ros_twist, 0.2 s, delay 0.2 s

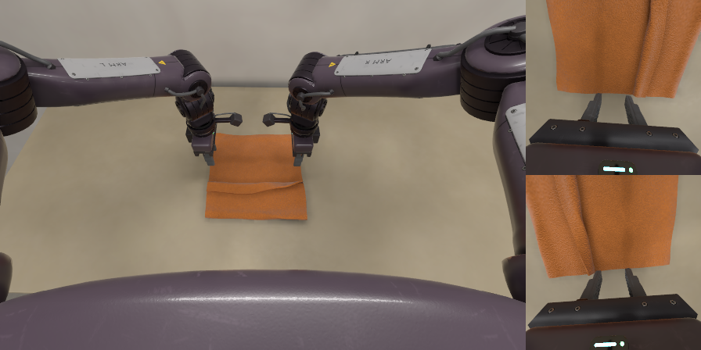R 540 -100 286, 0 0 -100, 100 0 0, 42. L 542 151 287, 0 0 -100, -100 1 0, 42. Base. Head 0 60. Camera 124 1 901, 49 0 -87, 0 -100 0

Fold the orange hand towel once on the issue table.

right_twist: {linear: {x: 0.000, y: 0.000, z: 0.000}, angular: {x: 0.00, y: 0.00, z: 0.00}}
right_gripper: {position: 0.045}
left_twist: {linear: {x: 0.000, y: 0.000, z: 0.000}, angular: {x: 0.00, y: 0.00, z: 0.00}}
left_gripper: {position: 0.045}
cmd_vel: {linear: {x: 0.000, y: 0.000}, angular: {z: 0.00}}
head: {pan: 0.00, tilt: 0.00}
